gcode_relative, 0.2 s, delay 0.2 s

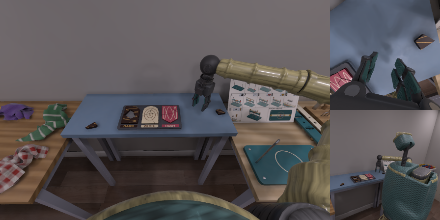R 625 -371 65, 1 1 -100, -86 -51 -1, 47. Head -16 44. Camera 129 -24 570, 69 -20 -69, -28 -96 0

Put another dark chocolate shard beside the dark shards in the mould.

G91 G1 X-12.6 Y-37.2 Z-7.5 A0.0 B0.5 C-10.7 S47.1
